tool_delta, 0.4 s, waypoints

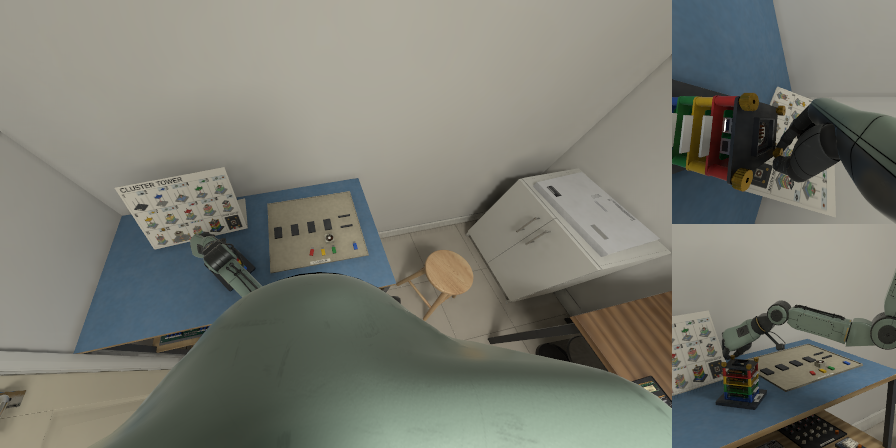R -464 785 409, -1 70 71, -100 0 -2, 2, tips 19 40 149, 24 70 150, 8 53 76, -13 50 68. Base. Camera 941, 0 85 53, 100 0 0

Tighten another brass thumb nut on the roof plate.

R502500499509500508498t507531488i502472488m500500500r500501499 B500500500
